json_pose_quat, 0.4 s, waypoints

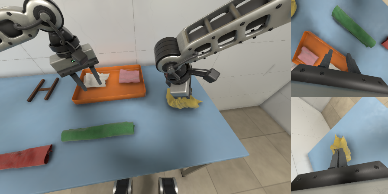R 410 -161 142, 25 -52 -81, -90 18 -40, 2. L 417 193 172, 2 -11 -99, -52 85 -10, 43. Base. Head 0 49. Camera 118 0 442, 66 0 -75, 0 -100 0
{"right": {"position": [0.410, -0.161, 0.142], "rotation": [0.056, 0.564, -0.767, 0.299], "gripper": 0.002}, "left": {"position": [0.417, 0.193, 0.172], "rotation": [0.007, 0.272, -0.961, 0.057], "gripper": 0.043}, "base": [0.000, 0.000, 0.000], "head": [0.000, 0.849]}

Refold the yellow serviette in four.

{"right": {"position": [0.320, -0.127, 0.074], "rotation": [0.019, 0.361, -0.894, 0.264], "gripper": 0.000}, "left": {"position": [0.419, 0.192, 0.172], "rotation": [0.000, 0.219, -0.976, 0.016]}, "head": [-0.001, 0.850]}
